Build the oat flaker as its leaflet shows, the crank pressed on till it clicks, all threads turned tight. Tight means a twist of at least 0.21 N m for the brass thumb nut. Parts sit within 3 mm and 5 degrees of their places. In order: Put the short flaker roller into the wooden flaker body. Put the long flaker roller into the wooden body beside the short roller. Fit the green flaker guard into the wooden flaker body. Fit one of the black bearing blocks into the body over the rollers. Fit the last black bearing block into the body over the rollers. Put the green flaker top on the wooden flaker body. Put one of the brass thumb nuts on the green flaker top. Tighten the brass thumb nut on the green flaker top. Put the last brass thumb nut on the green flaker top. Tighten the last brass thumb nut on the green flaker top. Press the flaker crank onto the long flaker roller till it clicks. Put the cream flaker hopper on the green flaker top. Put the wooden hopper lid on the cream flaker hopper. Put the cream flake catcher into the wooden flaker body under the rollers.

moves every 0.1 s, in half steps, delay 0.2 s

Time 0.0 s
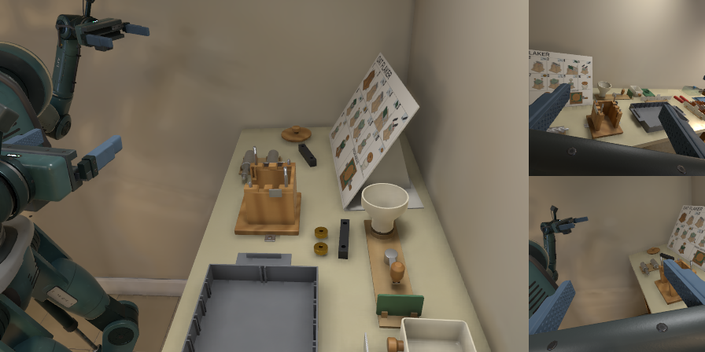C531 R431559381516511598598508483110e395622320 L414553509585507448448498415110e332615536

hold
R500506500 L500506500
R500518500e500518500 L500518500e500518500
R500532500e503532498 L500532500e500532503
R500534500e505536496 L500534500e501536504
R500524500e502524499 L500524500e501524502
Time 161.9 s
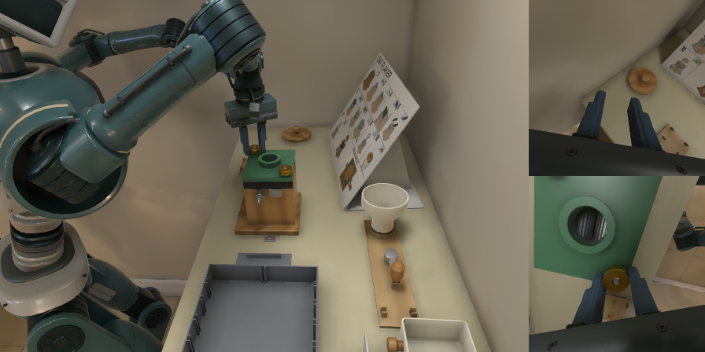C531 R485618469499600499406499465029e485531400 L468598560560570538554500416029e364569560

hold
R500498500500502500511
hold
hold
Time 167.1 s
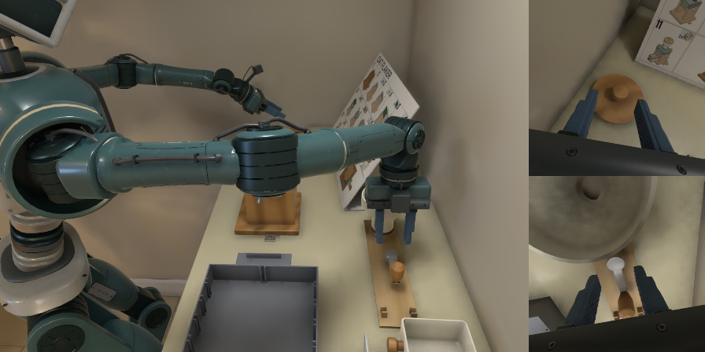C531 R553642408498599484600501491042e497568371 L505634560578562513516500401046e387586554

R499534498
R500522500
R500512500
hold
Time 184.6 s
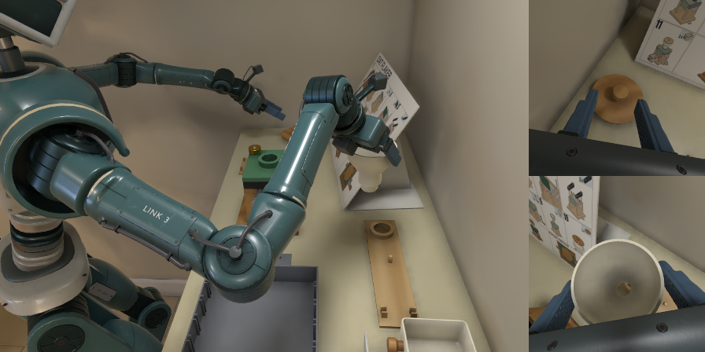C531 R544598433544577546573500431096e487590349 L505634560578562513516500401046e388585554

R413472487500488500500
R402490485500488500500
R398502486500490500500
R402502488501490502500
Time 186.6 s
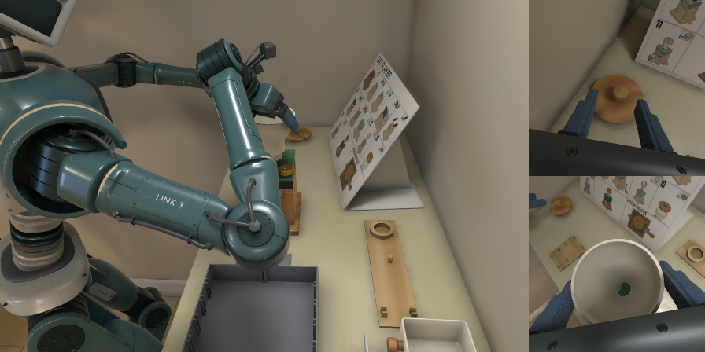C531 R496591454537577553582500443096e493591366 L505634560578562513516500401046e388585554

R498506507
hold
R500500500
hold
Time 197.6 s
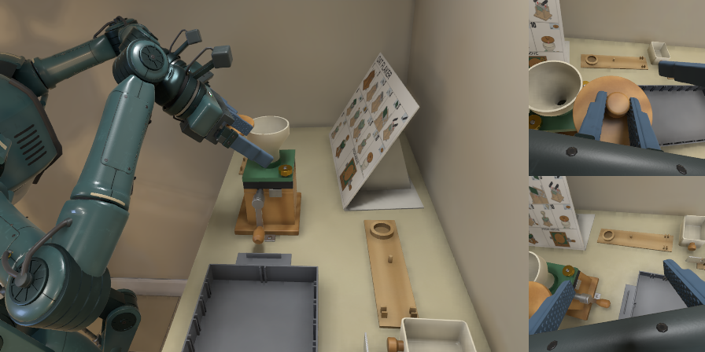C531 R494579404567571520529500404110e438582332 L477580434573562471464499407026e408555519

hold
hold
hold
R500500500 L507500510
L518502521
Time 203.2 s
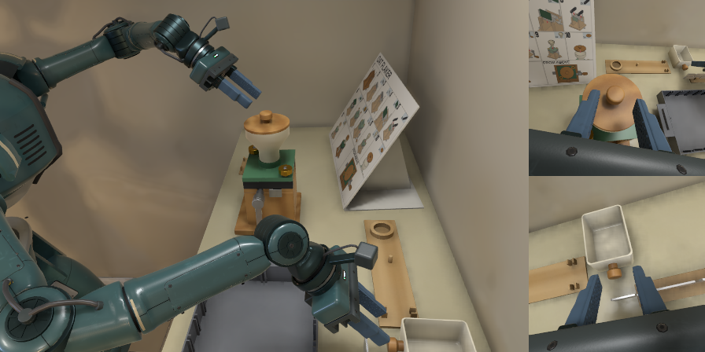C531 R535634355564576492488500401040e431595328 L488580457572563472463501407042e403558531

hold
R501498502
hold
R501500502
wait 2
R504508502
R506520505498500501500
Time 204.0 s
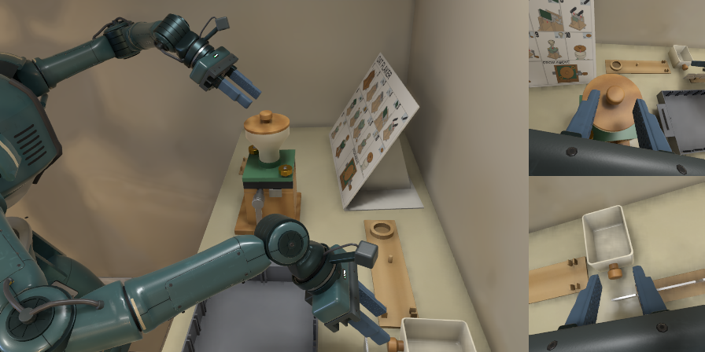C531 R535634355564576492488500401040e431595328 L488580457572563472463501407042e403558531

R510536507
R516546508498498501500
R519550506
R520548503
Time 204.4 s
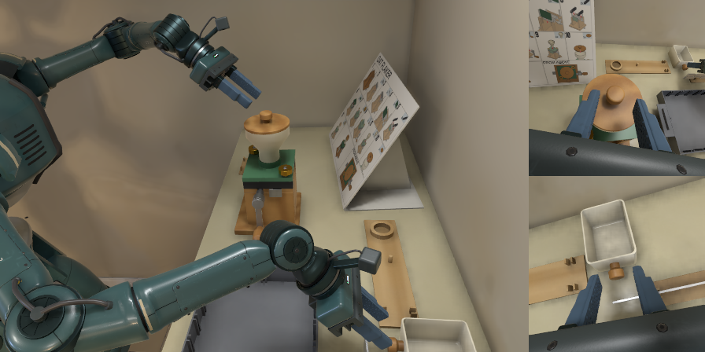C531 R537639356564577492488499401040e432596330 L488580457572563472463501407042e403558531

R517542500
R513532498
R509520498
R506510498
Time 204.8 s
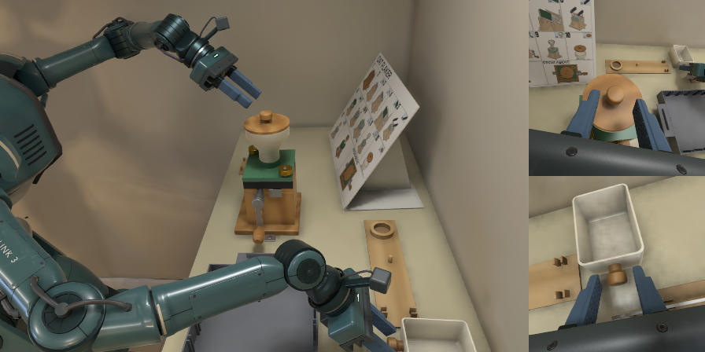C531 R540649357563577492489499401040e434600335 L488580457572563472463501407042e403558531

R502504499
hold
R500500500500500500460
hold
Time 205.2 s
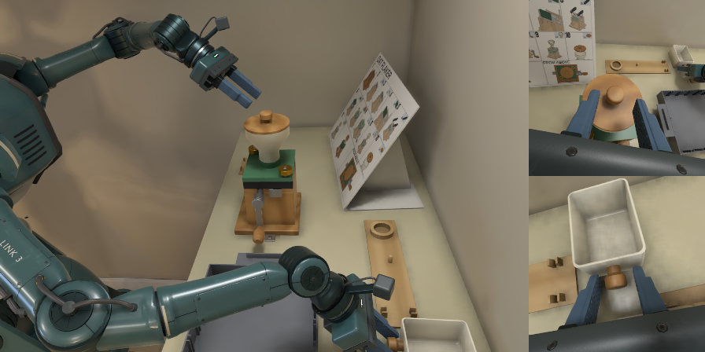C531 R541651357564577492489499401040e435601337 L488580457572563472463501407042e403558531

hold
hold
hold
hold
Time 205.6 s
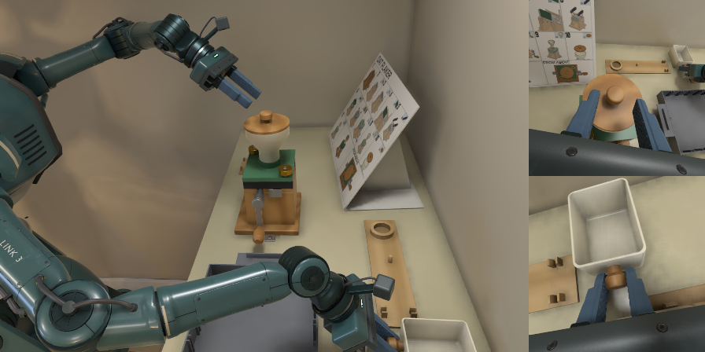C531 R541651357564577492489499401023e435601337 L488580457572563472463501407042e403558531

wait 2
R499492498
R496480498
R488456497
R479436495
R467418489e481460457
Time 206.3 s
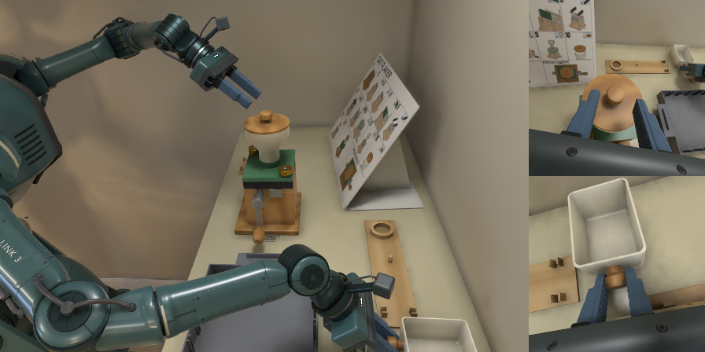C531 R541649356563577492489499401023e435601336 L488580457572563472463501407042e403558531

R461408487
R457404485
R455406486
R455404486
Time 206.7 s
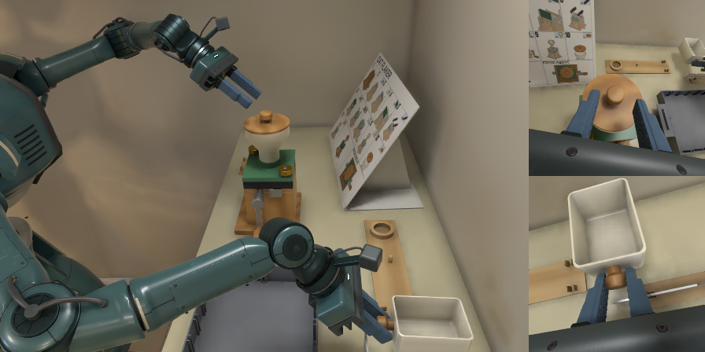C531 R534630354564577492489499401023e429591326 L488580457572563472463501407042e403558531

R453404487
R452414496
R449426508
R444452531
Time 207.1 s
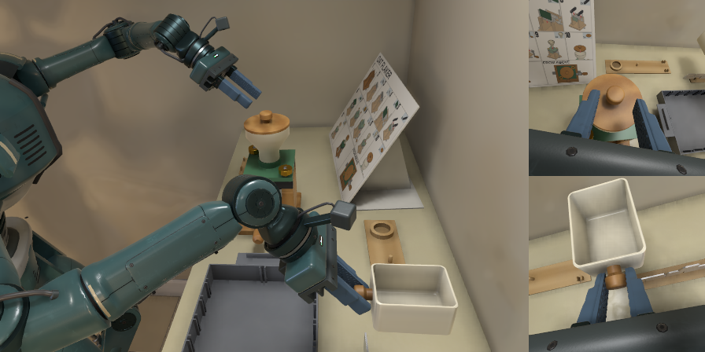C531 R525613351563577492489499401023e425585320 L488580457572563472463501407042e403558531

R437476556
R434492573
R432498580
R430502581
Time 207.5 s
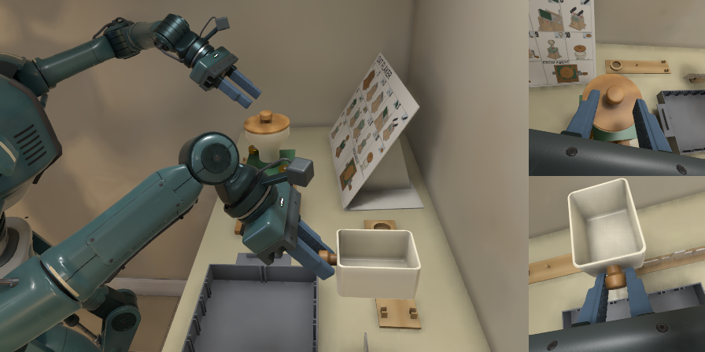C531 R513602357564577492489499401023e421581317 L488580457572563472463501407042e403558531

R429504582
R430502584
R433502584
R435502587
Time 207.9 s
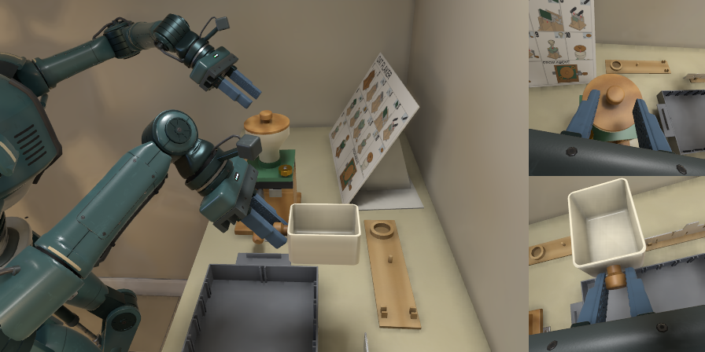C531 R496601375564577492488499401023e424583319 L488580457572563472463501407042e403558531

R439504589e555520554
R445502595e562502564
R452500597e565484571
R453500599501500502500e564472580
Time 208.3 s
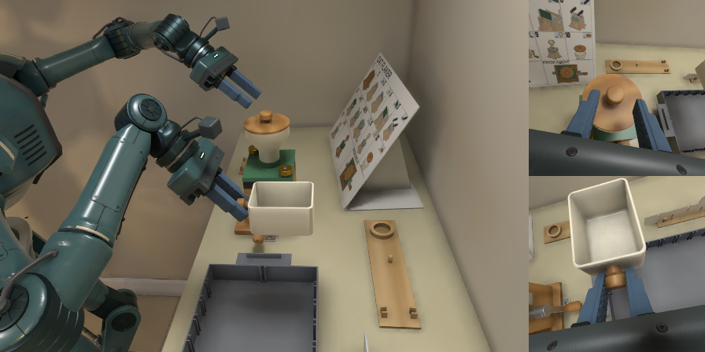C531 R482601394564576492488499401023e436587331 L488580457572563472463501407042e403558531

R449502597e558462586
R443502594e552444581
R436500589e543426585 Le498498501
R430498584e536422590
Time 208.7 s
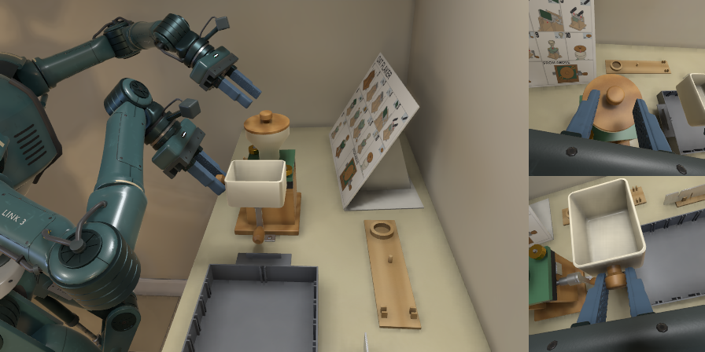C531 R471602414564577492488499401023e448578349 L488580457572563472463501407042e403558531

R424500578e527426597
R418500570503500500500e513424602
R413502564e503424602
R409500562501500502500e489418610
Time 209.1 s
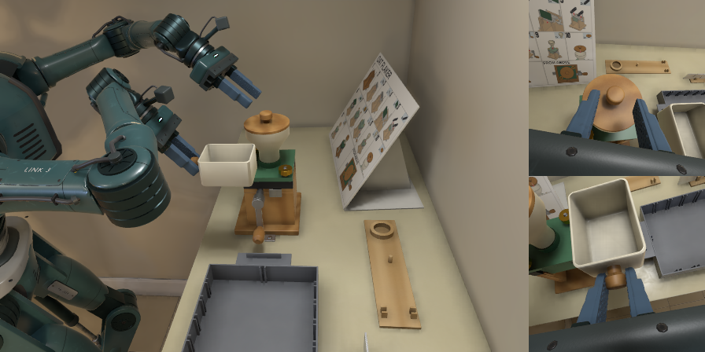C531 R458601429564576492489499401023e453566364 L488580457572563472463501407042e402557531

R409500562e477418611
R419502565e460418611
R434512566e455426598
R467534556e470472574
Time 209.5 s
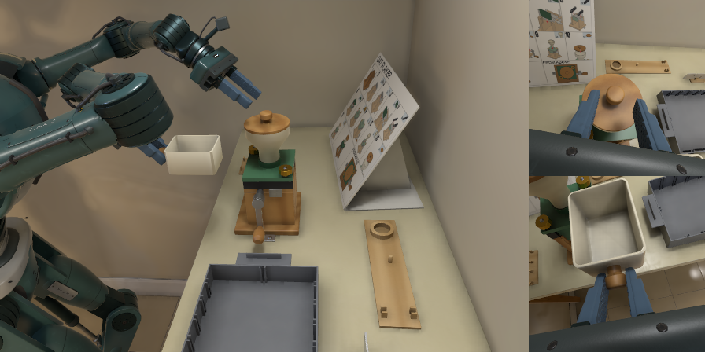C531 R439601442564576492488499401023e451549388 L488580457572563472463501407042e402558531

R499556543e492516550
R527580530e509542528
R543590521
R550596518
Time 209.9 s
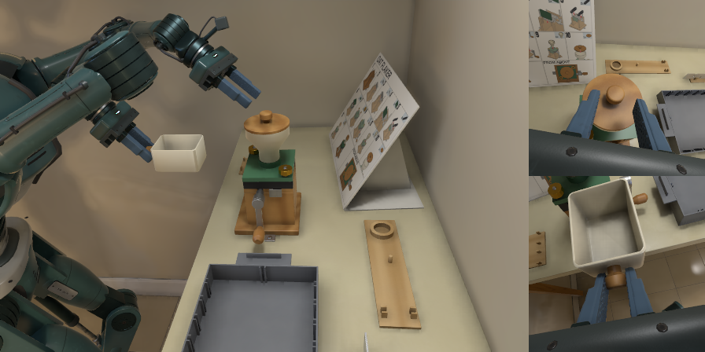C531 R432610454564576492488499401023e445544406 L488580457572563472463501407042e402558531

R550596518
R549594516
R545588514
R534568510502500499500
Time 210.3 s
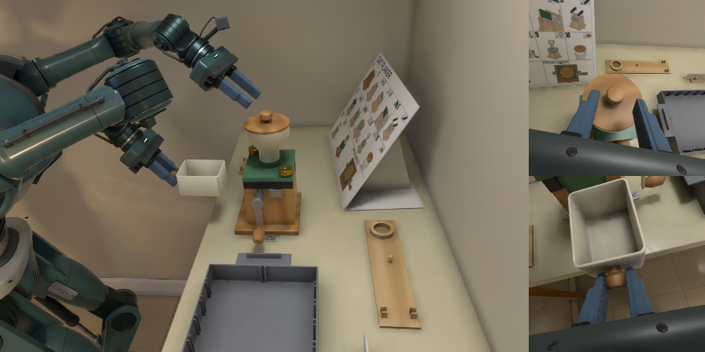C531 R442631458564576492488499401023e448557408 L488580457572563472463501407042e402558531

R522544506
R512520503
hold
R500500500
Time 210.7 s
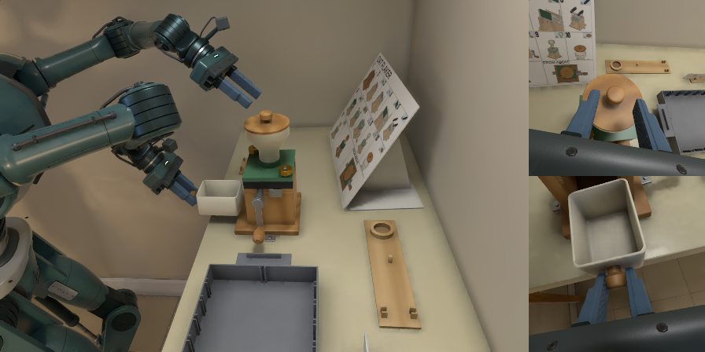C531 R448643460564576492488500401023e449563409 L488580457572563472463501407042e402558531

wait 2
R504500502499500498500
R511500502497498500500e496490505
R527500500497498500500e501490494
R542500496499498498500
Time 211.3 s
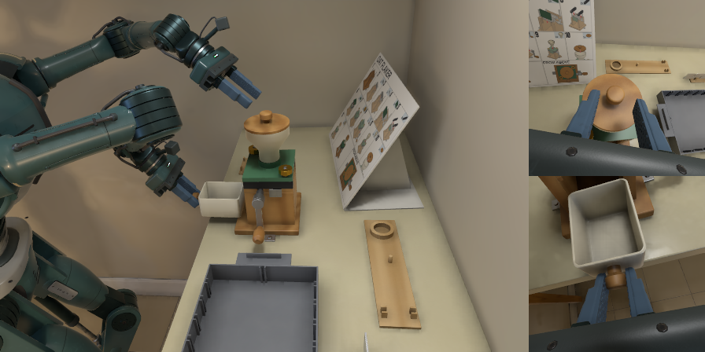C531 R449644460564576492488500401023e449564409 L488580457572563472463501407042e402558531

R552502494
R558500495
R560498493
R560498493
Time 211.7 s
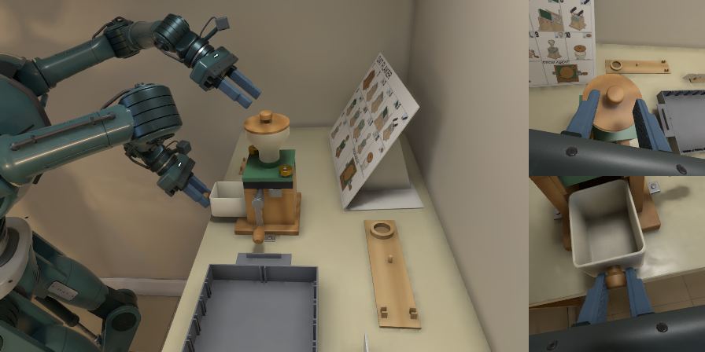C531 R458645460565576492490499401023e450562405 L488580457572563472463501407042e402558531

R560500493
R555500494
R545500494e503498488
R532502496e501496494
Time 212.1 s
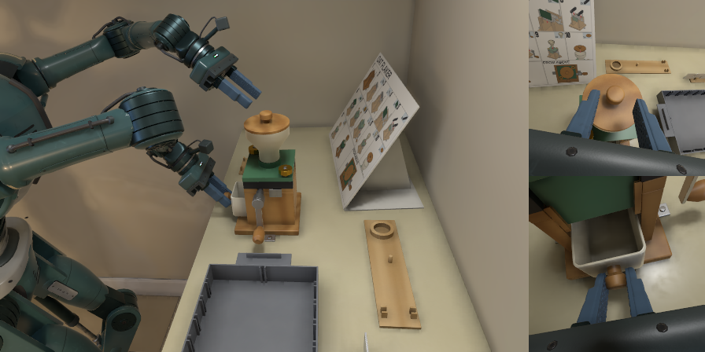C531 R469645459565576492490498401023e451562401 L488580457572563472463501407042e402558531

R522502499
R512502499
R506500498
hold
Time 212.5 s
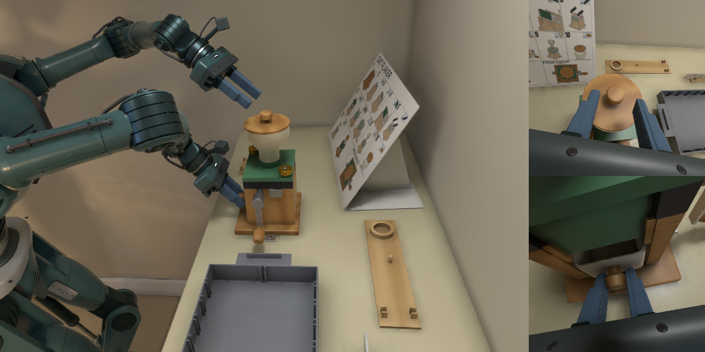C531 R477645458565576492490498401023e452562399 L488581457572563472463501407042e402558531

hold
hold
R500500500500500500514
hold
hold
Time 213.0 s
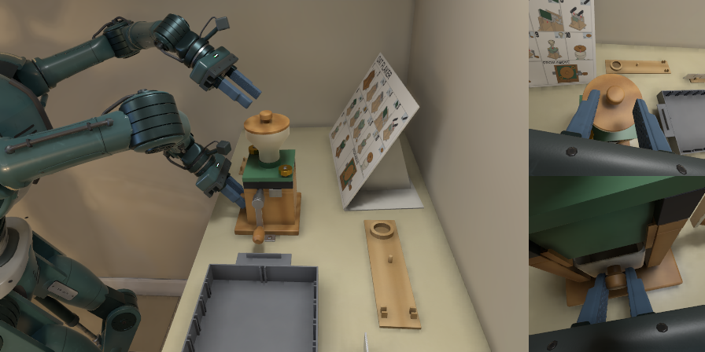C531 R478645458565576492490498401023e452562399 L488580457572563472463501407042e402558531

hold
R494492502
R481478504
R468462504
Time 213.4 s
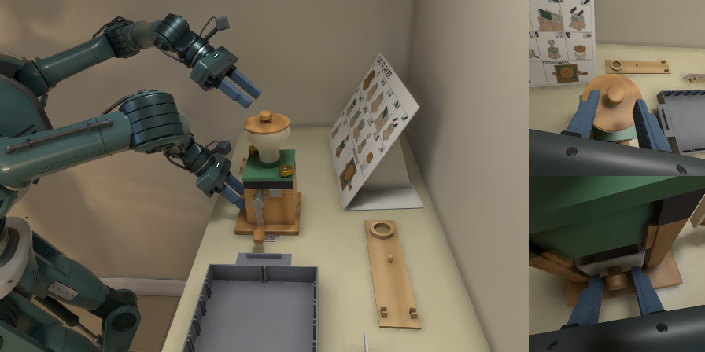C531 R478645458565576492490498401037e452562399 L488580457572563472463501407042e402558531

R459452505
R461456504500500500540 L496494505499500498540
R468466504500500500540 L490486517499500498540
R466466505500500500540 L484474536500500500540
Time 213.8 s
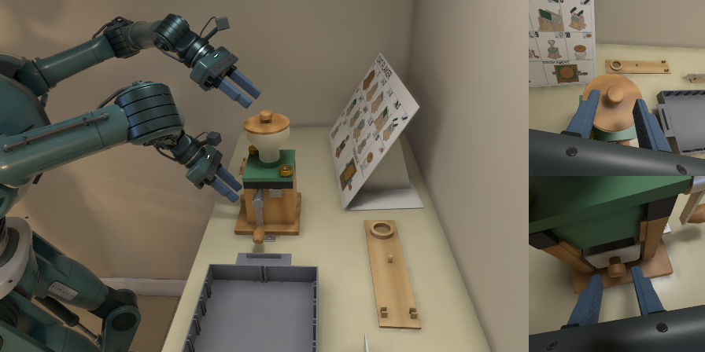C531 R472638459565576492490499401037e451558399 L488580457572563472463501407042e402558531

R455454506500500500540 L476460555500500500540
R442444505500500500540 L474458556500500500540
R439442505500500500540e483460515 L479466543500500500537
R449450505500500500535 L488482524
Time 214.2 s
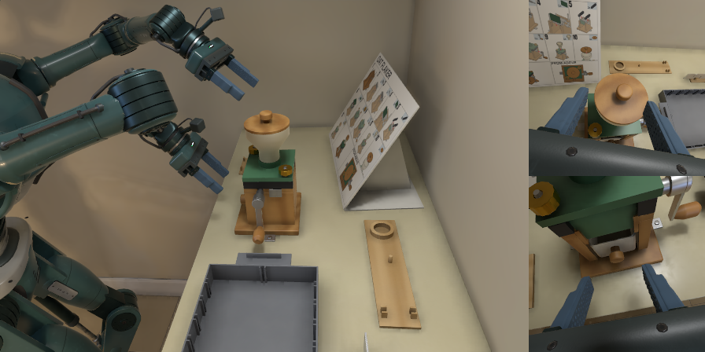C531 R462628460565576493490499401070e449551400 L484574465573562472463501407078e396556538

R464464504 L495492511
R480482503
R493492500
hold
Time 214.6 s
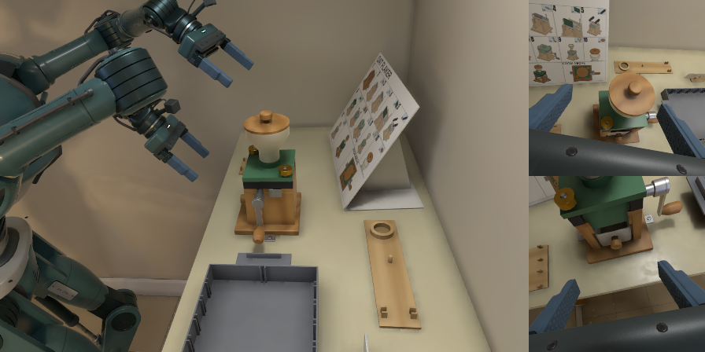C531 R453619460565575493490499401102e447546402 L482570470573563472463501407109e394555541

hold
hold
hold
hold
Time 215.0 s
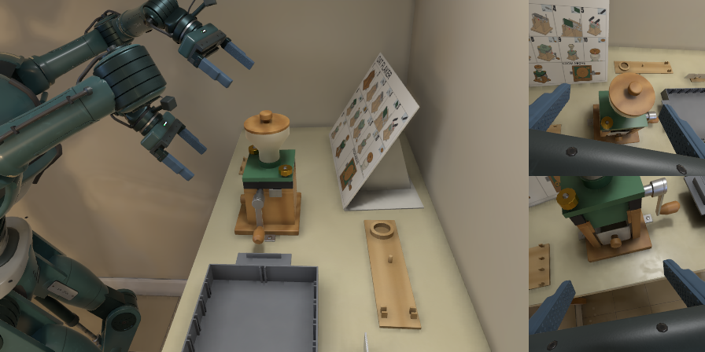C531 R452618460565575493490499401110e447545402 L482570470573563472463501407110e394555541

hold
hold
hold
hold
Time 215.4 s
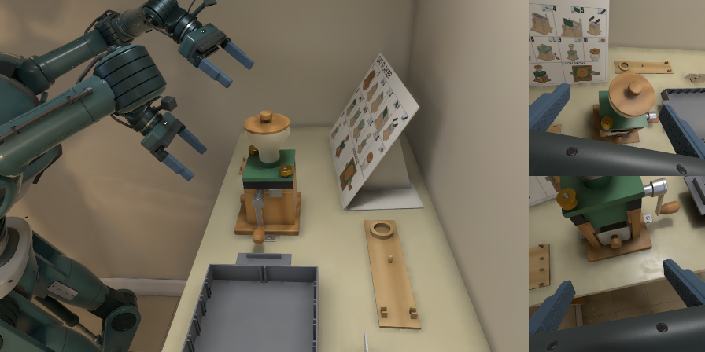C531 R452618460565575493490499401110e447545402 L482570470573563472463501407110e394555541

hold
hold
hold
hold
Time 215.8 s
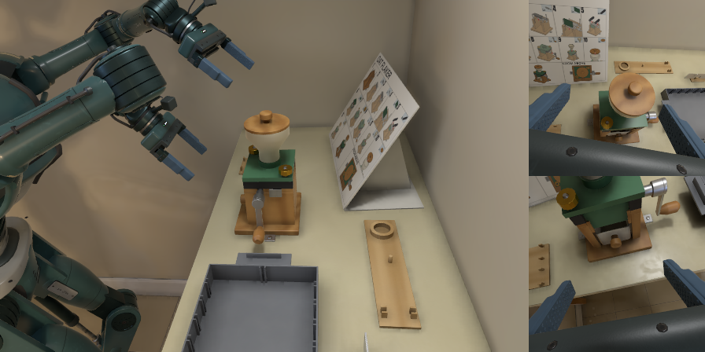C531 R452618460565575493490499401110e447545402 L482570470573563472463501407110e394555541

done
